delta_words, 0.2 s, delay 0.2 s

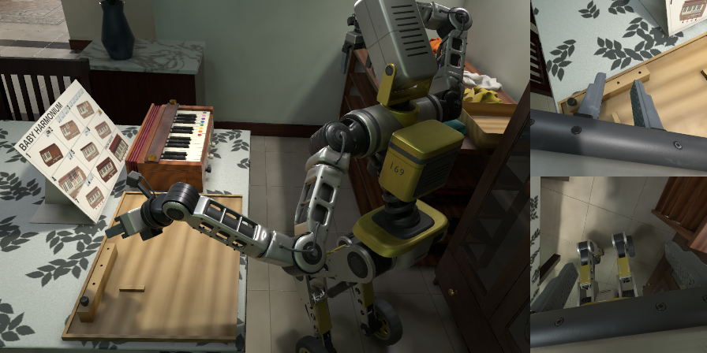R 346 490 1305, 0 100 0, 84 0 54, 110. L -296 642 625, -76 62 21, 49 33 81, 32. Base. Camera 824, 3 60 80, 100 -6 0

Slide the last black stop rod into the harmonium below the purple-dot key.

R right 0 L left 39 down 34 near 97 tipaway 19 ccw 13 tipright 2 B500500500
